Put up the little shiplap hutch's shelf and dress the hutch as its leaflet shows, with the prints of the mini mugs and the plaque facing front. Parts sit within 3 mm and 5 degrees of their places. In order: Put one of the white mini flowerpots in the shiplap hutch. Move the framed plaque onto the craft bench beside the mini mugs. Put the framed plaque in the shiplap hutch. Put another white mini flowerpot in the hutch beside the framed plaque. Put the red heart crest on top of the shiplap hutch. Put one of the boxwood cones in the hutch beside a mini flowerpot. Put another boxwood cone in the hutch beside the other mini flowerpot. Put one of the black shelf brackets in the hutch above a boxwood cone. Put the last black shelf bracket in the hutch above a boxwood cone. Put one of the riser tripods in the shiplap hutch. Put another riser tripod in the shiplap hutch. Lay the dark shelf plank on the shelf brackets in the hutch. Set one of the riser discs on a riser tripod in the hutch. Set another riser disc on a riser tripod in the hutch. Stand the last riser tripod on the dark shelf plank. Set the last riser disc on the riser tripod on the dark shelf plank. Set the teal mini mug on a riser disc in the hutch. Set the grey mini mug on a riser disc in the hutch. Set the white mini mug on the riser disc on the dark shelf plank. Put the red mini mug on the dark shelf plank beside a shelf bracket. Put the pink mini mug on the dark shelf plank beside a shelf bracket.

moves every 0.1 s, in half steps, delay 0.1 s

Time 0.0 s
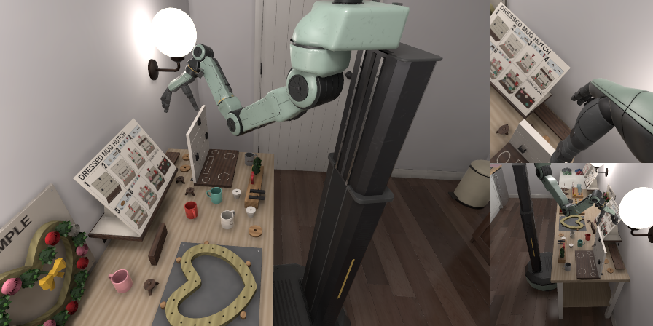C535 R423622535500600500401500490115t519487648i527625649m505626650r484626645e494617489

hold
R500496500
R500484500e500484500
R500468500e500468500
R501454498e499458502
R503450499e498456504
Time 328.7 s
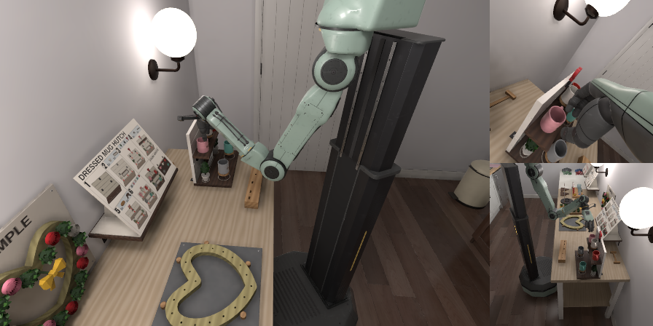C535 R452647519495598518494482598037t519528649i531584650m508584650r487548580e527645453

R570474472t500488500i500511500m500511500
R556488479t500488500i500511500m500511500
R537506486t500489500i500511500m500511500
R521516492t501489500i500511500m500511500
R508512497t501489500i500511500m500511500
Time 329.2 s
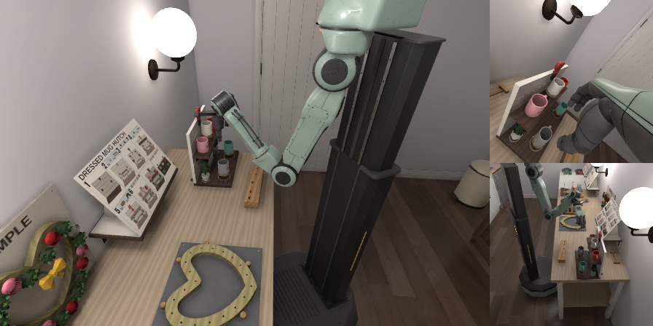C535 R469642512495598518494482598075t519509649i531603650m508604650r487548580e538649448

Rt500489500i500510500m500510500
hold
R500500500t500496500
hold
hold
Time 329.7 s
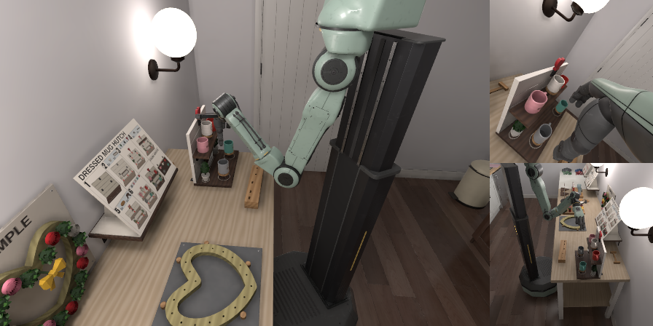C535 R470643512496598518494482598100t519496649i531615650m508615650r487548580e539649448

hold
hold
hold
hold
hold
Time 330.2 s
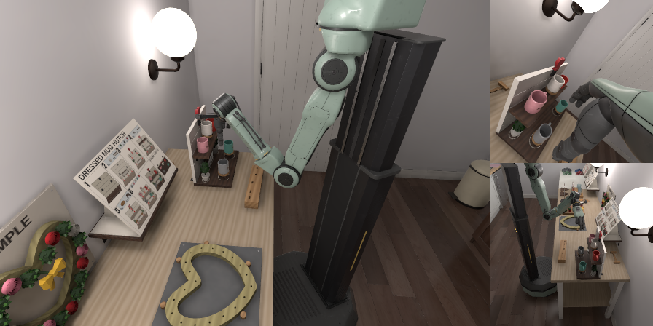C535 R470643512496598518494482598100t519496649i531615650m508615650r487548580e539649448

hold
hold
hold
hold
hold
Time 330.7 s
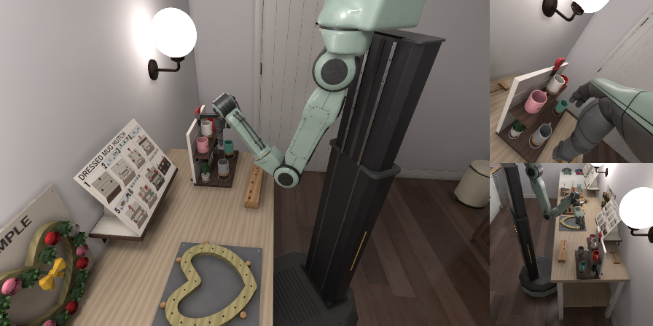C535 R470643512496598518494482598100t519496649i531615650m508615650r487548580e539649448

done
